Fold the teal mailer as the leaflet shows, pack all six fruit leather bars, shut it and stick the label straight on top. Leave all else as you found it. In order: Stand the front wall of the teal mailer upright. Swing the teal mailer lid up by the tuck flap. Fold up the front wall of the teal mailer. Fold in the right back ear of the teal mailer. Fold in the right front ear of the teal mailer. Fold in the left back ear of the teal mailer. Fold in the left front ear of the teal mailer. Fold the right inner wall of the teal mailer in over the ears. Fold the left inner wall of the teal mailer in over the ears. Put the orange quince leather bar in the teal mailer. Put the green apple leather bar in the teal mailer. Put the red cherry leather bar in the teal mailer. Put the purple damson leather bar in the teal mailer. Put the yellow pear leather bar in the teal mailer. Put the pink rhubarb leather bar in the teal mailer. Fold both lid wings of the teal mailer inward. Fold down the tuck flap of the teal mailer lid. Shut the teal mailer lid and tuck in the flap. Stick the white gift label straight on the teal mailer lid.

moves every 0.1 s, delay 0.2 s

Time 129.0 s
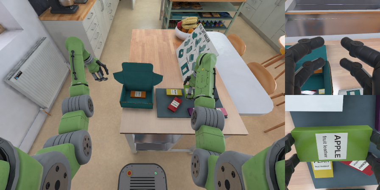C555 R576663371496600500490500400104t518439647i518559647m482559647r482440647e560610296 L435645390528595513501487599023t519519646i518480647m482480647r482520647e434607309 E500555

R448490477500525500500
R437497476500531500500
R433499479499533500500
R433500488499534501500
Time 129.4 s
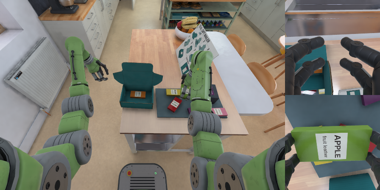C555 R564656366497600502469500405104t518439647i518559647m482559647r482440647e554611290 L435645390528595513501487599023t519519646i518480647m482480647r482520647e434607309 E500555

R434501496499534501500
R434501501499534501500
R433500502500534501500
R433499502500534501500
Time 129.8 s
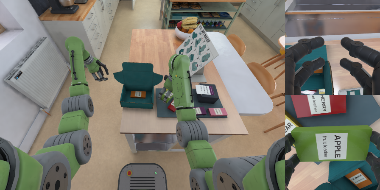C555 R536656361498600503427501431104t518439647i518559647m482559647r482440647e544617286 L436645391528595513501486599023t519519646i518480647m482480647r482520647e434607310 E500555

R433499501500534501500
R436499502500533501500
R442503502501530501500
R462517501501520501500
